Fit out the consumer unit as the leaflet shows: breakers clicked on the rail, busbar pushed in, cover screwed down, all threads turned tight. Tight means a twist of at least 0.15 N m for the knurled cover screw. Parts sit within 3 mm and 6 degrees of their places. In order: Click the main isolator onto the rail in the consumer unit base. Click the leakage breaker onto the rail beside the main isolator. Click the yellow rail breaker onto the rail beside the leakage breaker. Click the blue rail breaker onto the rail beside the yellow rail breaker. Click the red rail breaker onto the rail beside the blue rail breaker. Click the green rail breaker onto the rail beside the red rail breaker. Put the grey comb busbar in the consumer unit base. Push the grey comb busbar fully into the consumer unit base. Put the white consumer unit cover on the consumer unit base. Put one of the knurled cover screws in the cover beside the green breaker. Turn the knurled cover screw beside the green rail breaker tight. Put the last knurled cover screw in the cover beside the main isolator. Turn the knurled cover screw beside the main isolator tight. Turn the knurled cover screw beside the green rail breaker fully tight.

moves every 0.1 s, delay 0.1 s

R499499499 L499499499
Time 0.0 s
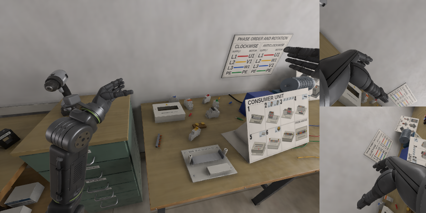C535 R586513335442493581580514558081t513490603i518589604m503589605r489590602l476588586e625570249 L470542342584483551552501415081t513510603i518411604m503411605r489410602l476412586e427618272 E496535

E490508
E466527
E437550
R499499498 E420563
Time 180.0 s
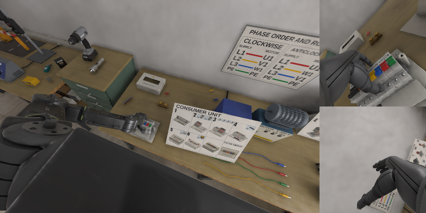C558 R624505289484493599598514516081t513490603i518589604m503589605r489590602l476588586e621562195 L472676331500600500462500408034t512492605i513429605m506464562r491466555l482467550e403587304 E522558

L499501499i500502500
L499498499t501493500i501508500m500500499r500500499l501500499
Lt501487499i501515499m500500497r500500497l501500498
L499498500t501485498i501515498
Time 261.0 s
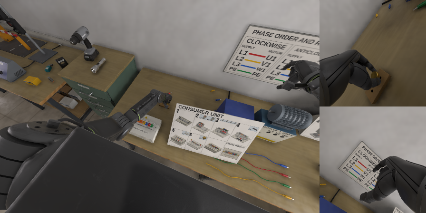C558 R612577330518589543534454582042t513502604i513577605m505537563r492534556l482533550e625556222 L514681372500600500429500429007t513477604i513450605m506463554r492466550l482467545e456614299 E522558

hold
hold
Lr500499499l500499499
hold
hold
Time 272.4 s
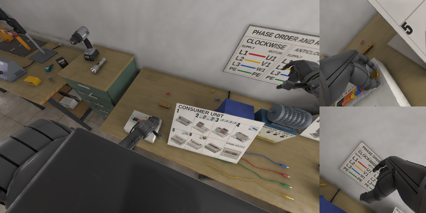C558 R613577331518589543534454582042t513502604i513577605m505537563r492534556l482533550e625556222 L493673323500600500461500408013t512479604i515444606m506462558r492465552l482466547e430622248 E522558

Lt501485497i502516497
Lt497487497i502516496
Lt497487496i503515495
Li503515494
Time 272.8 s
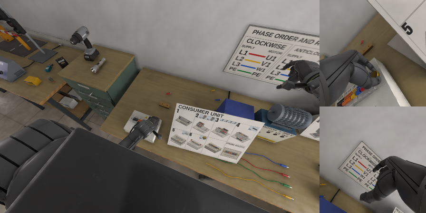C558 R613577331518589543534454582042t513502604i513577605m505537563r492534556l482533550e625556222 L493672323500600501461500408007t515475604i513448606m506462558r492465552l482466547e430622248 E522558

Lt498486496i504516494
Lt498485496
Lt499484496
Lt500484496
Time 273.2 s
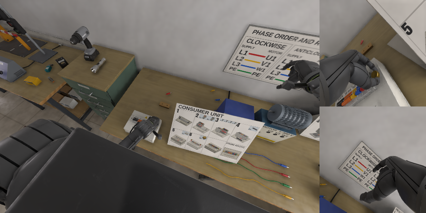C558 R613577331518589543534454582042t513502604i513577605m505537563r492534556l482533550e625556222 L493672323500600500461500408006t510475604i517449606m506462558r492465552l482466547e430622248 E522558

Lt501484497i500516495
Lt502484496
Lt496497500i504503500
Lt495500500i504499500
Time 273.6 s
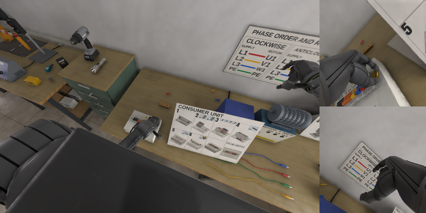C558 R613577331518589543534454582042t513502604i513577605m505537563r492534556l482533550e625556223 L493672323500600500461500408003t505472604i522452606m506462558r492465552l482466547e430622249 E522558

Lt495501500i504498500
Lt499503499i501496499
Lt505506500i495494500
Lt510507500i489494500
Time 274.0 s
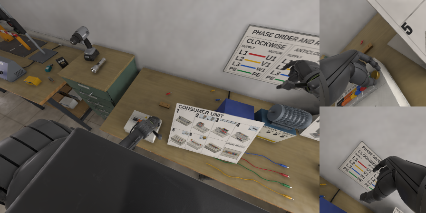C558 R613577331518589543534454582042t513502604i513577605m505537563r492534556l482533550e625556222 L493672323500600500461500408004t502473604i526450606m506462558r492465552l482466547e430622249 E522558

Lt513505500i488496500
L499500499t509499499i492501499
Lt504492498i497508498
Lt501485497i501515497
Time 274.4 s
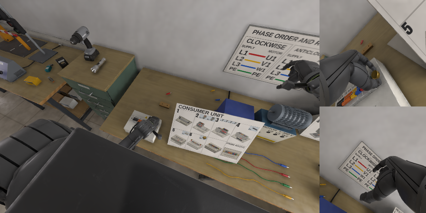C558 R613577331518589543534454582042t513502604i513577605m505537563r492534556l482533550e625556222 L493673323500600500461500408013t514479604i514445605m506462558r492465552l482466547e430622248 E522558

Lt500485496i502516496
Lt497487497
Li503515495
Lt497487496
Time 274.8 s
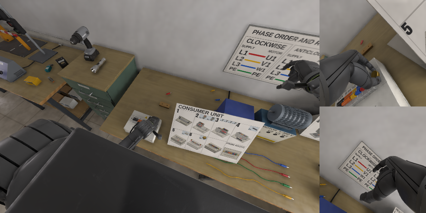C558 R613577331518589543534454582042t513502604i513577605m505537563r492534556l482533550e625556222 L493673323500600501461500408007t514474604i513448606m506462558r492465552l482466547e430622248 E522558

Lt497486496i504516495
Lt498485496
Li503516494
Lt500484496i501516494
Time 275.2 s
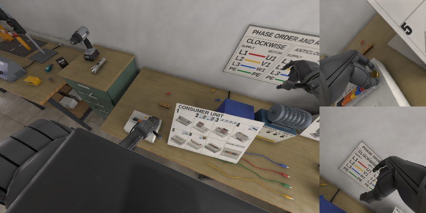C558 R613577331518589543534454582042t513502604i513577605m505537563r492534556l482533550e625556222 L493672323500600501461500408006t510474604i517448606m506462558r492465552l482466547e430622248 E522558

Lt501483497i500516495
Li497516495
Lt496499500i503500500
Lt495502500i504497500
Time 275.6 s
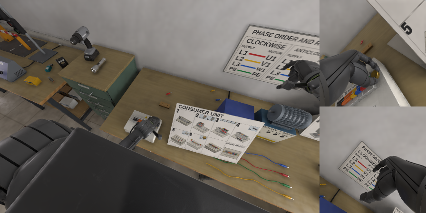C558 R613577331518589543534454582042t513502604i513577605m505537563r492534556l482533550e625556223 L493672323500600500461500408001t505472604i523453606m506462558r492465552l482466547e430622249 E522558

Lt497503500i502496500
Lt502505500i497494500
Lt508506499i491494500
Lt513506500i488495500
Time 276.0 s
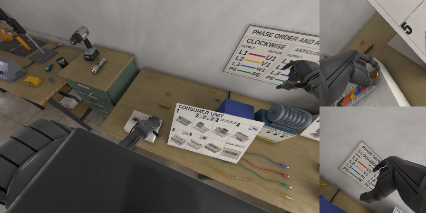C558 R613577331518589543534454582042t513502604i513577605m505537563r492534556l482533550e625556222 L493673323500600500461500408006t502474605i525449606m506462558r492465552l482466547e430622248 E522558

Lt511502500i491499500
Lt506496499i495505499
Lt502488497i500513497
Lt501484496i502516496
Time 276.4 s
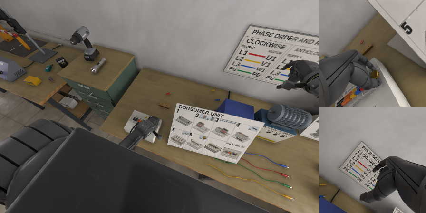C558 R613577331518589543534454582042t513502604i513577605m505537563r492534556l482533550e625556222 L493673323500600500461500408010t515476604i513446606m506462558r492465552l482466547e430622249 E522558

Lt497487497i502516496
Li503515495
Lt497487496
Lt497486495i504516494
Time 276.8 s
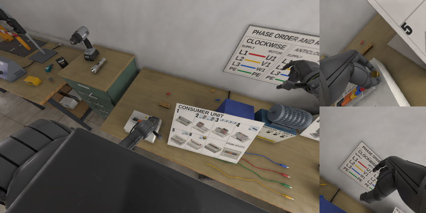C558 R613577331518589543534454582042t513502604i513577605m505537563r492534556l482533550e625556222 L493673323500600501461500408007t514475604i513448606m506462558r492465552l482466547e430622248 E522558

Lt498485496
hold
Lt500484496i501516494
Lt501484496i500516495
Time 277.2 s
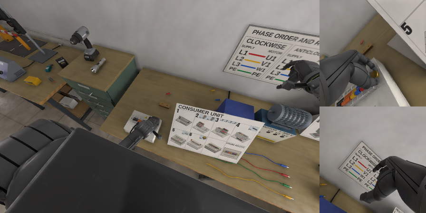C558 R613577331518589543534454582042t513502604i513577605m505537563r492534556l482533550e625556222 L493673323500600500461500408006t509474604i518449606m506462558r492465552l482466547e430622248 E522558

Lt502484497i499516495
Lt496498500i502502500
Lt495501500i505499500
Li504498500
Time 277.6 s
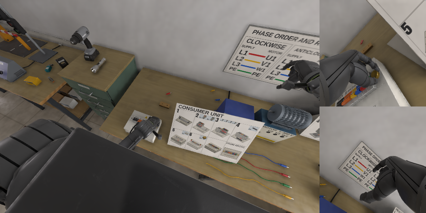C558 R613577331518589543534454582042t513502604i513577605m505537563r492534556l482533550e625556223 L493673323500600500461500408003t504473604i523452606m506462558r492465552l482466547e430622249 E522558

Lt500504500i500496500
Lt506506500i494494500
Lt511506500i488494500
Lt512504500i488496500
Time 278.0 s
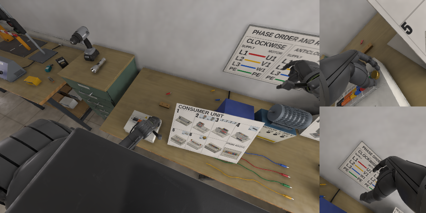C558 R613577331518589543534454582042t513502604i513577605m505537563r492534556l482533550e625556222 L493673323500600500461500408008t503476604i524448606m506462558r492465552l482466547e430622248 E522558

Lt508498499i493502499
Lt503491498i498510498
Lt501485496i502516496
Lt497486497i502516496
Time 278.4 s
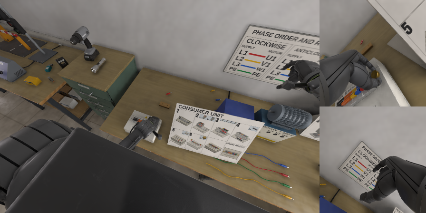C558 R613577331518589543534454582042t513502604i513577605m505537563r492534556l482533550e625556222 L493673323500600500461500408009t515476604i513446606m506462558r492465552l482466547e430622248 E522558

Li503515495
Lt497487496i503515495
Lt498486496
Lt498486496i503516495
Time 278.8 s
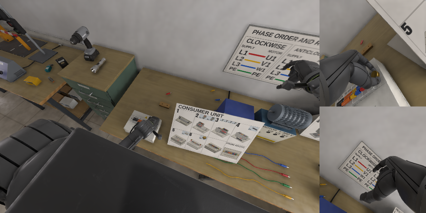C558 R613577331518589543534454582042t513502604i513577605m505537563r492534556l482533550e625556222 L493673323500600501461500408007t513474604i514448606m506462558r492465552l482466547e430622248 E522558

Lt498485496i503516494
Lt499484496
Lt500484496i501517494
hold
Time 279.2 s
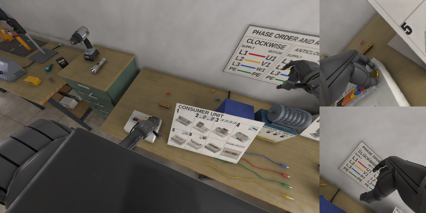C558 R613577331518589543534454582042t513502604i513577605m505537563r492534556l482533550e625556222 L493673323500600500461500408005t508474604i519449606m506462558r492465552l482466547e430622248 E522558

Lt496497500i503503500
Lt495500500i502499500
Lt495501500i503497500
Lt498502500i502497500
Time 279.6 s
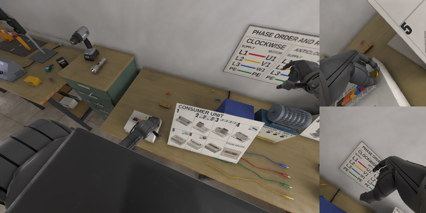C558 R613577331518589543534454582042t513502604i513577605m505537563r492534556l482533550e625556223 L493673323500600500461500408003t503473604i524452606m506462558r492465552l482466547e430622249 E522558

Lt504505500i497494500
Lt509506500i490494500
Lt512505500i487495500
Lt510501499i491500499
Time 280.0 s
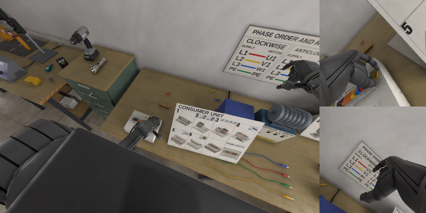C558 R613577331518589543534454582042t513502604i513577605m505537563r492534556l482533550e625556222 L493673323500600500461500408011t508478604i519445606m506462558r492465552l482466547e430622248 E522558

Lt505494498i496507498
Lt502487497i501514497
Lt500485496i502516496
Lt497487497i502516496
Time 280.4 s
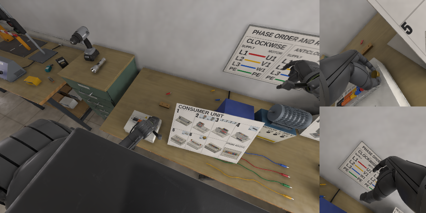C558 R613577331518589543534454582042t513502604i513577605m505537563r492534556l482533550e625556222 L493673323500600500461500408007t515475603i513447605m506462558r492465552l482466547e430622248 E522558

Li503515495
Lt497487496
Lt498486496i504516495
Lt498485496
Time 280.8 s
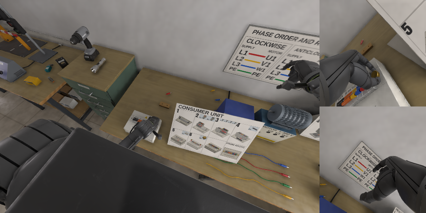C558 R613577331518589543534454582042t513502604i513577605m505537563r492534556l482533550e625556222 L493673323500600501461500408007t512475604i514448606m506462558r492465552l482466547e430622248 E522558

Lt499484496
Li501516494
Lt501483497i500516495
hold
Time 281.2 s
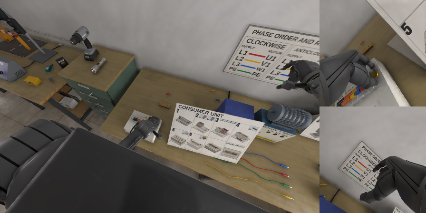C558 R613577331518589543534454582042t513502604i513577605m505537563r492534556l482533550e625556222 L493672323500600501461500408005t508474604i519449606m506462558r492465552l482466547e430622248 E522558

Lt496498500i504502500
Lt495501499i506499499
Lt496502499i504498499
Lt501504500i499495500
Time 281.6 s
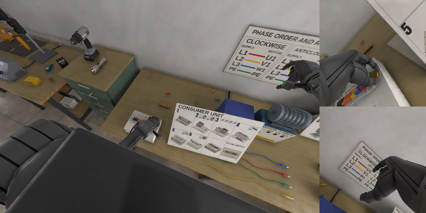C558 R613577331518589543534454582042t513502604i513577605m505537563r492534556l482533550e625556223 L493673323500600500461500408003t503473604i524452606m506462558r492465552l482466547e430622249 E522558

Lt507506500i492494500
Lt512506500i488495500
Lt512503500i490498500
Lt507497499i495503499
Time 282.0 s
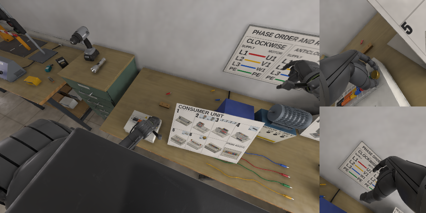C558 R613577331518589543534454582042t513502604i513577605m505537563r492534556l482533550e625556222 L493673323500600500461500408011t508478604i518445606m506462558r492465552l482466547e430622248 E522558

Lt502489498i499511498
Lt500484496i501516496
Lt497487497i502516496
hold
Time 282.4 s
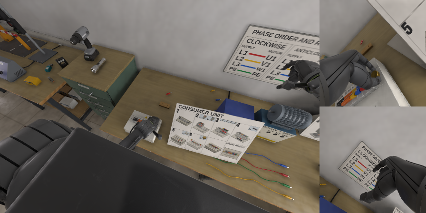C558 R613577331518589543534454582042t513502604i513577605m505537563r492534556l482533550e625556222 L493673323500600500461500408007t515474604i513448606m506462558r492465552l482466547e430622248 E522558

Lt497487496i503515495
Lt498486496
Lt498485496i504516494
Lt498485496
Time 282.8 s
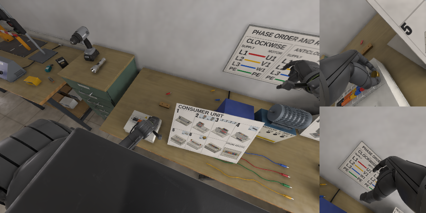C558 R613577331518589543534454582042t513502604i513577605m505537563r492534556l482533550e625556222 L493673323500600501461500408007t513474604i514448606m506462558r492465552l482466547e430622248 E522558

Lt498484496
Lt500483496i500516495
hold
Lt495497500i504503500
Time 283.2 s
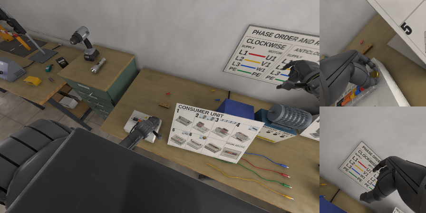C558 R613577331518589543534454582042t513502604i513577605m505537563r492534556l482533550e625556222 L493673323500600500461500408005t508473604i519450606m506462558r492465552l482466547e430622248 E522558

Lt495500499i505500499
Lt495501499i505499499
Lt499503500i501497500
Lt505506500i495494500
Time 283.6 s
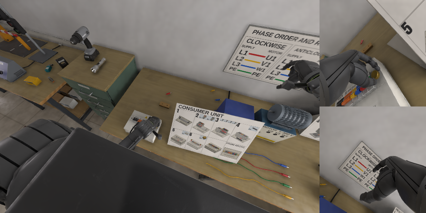C558 R613577331518589543534454582042t513502604i513577605m505537563r492534556l482533550e625556222 L493673323500600500461500408004t502473604i525451605m506462558r492465552l482466547e430622248 E522558

Lt510507500i489494500
Lt512505500i488496500
Lt508499500i492501500
Lt504492498i497508498
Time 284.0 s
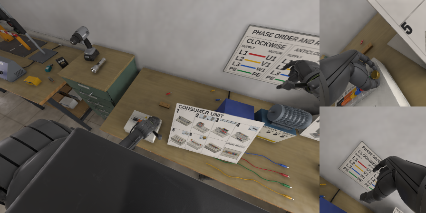C558 R613577331518589543534454582042t513502604i513577605m505537563r492534556l482533550e625556222 L493673323500600500461500408013t511479604i516444606m506462558r492465552l482466547e430622248 E522558

Lt501485497i501515497
Lt501485496i503516496
Lt498487497i503516496
Lt497487496i503515495
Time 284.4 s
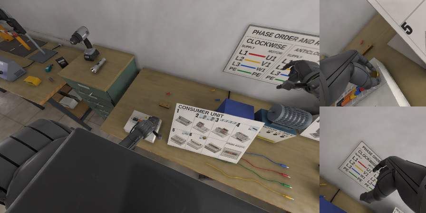C558 R613577331518589543534454582042t513502604i513577605m505537563r492534556l482533550e625556222 L493673323500600500461500408007t514475604i513448606m506462558r492465552l482466547e430622248 E522558

Li503516494
Lt498486496
Lt498485496i502516494
Lt499484496
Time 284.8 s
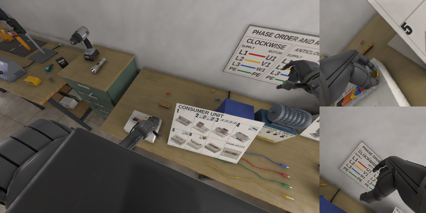C558 R613577331518589543534454582042t513502604i513577605m505537563r492534556l482533550e625556222 L493673323500600501461500408006t511474604i516448606m506462558r492465552l482466547e430622248 E522558

Li500516495
Lt502484497i500516495
Lt503484497
Lt495499500i504501499
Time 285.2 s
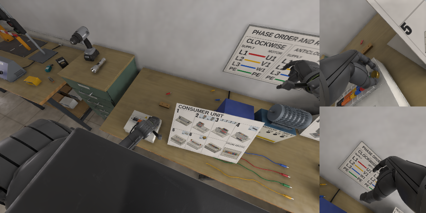C558 R613577331518589543534454582042t513502604i513577605m505537563r492534556l482533550e625556223 L493673323500600500461500408003t506473604i522451606m506462558r492465552l482466547e430622249 E522558

Lt494501500i504498500
Lt497503500i503497500
L499500500t503505500i498495500
Lt508506500i491494500
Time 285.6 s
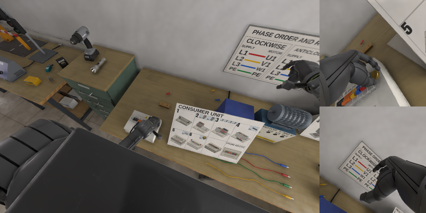C558 R613577331518589543534454582042t513502604i513577605m505537563r492534556l482533550e625556222 L493673323500600500461500408005t502473605i526450606m506462558r492465552l482466547e430622248 E522558

Lt512506500i487495500
Lt510502499i490498500
Lt506495499i496505499
Lt502488497i500513497
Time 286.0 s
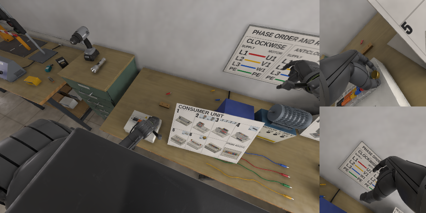C558 R613577331518589543534454582042t513502604i513577605m505537563r492534556l482533550e625556222 L493673323500600500461500408013t513479604i514444606m506462558r492465552l482466547e430622248 E522558

Lt501484496i502517496
Lt497487496
Li503515495
Lt497486496i503515494
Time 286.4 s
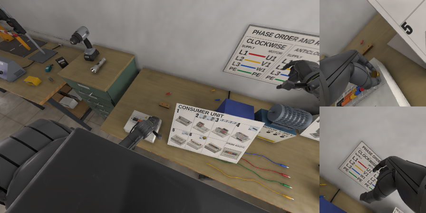C558 R613577331518589543534454582042t513502604i513577605m505537563r492534556l482533550e625556222 L493673323500600500461500408007t514475604i513448606m506462558r492465552l482466547e430622248 E522558

Li504516494
Lt498485496
Lt499484496
Li501516495
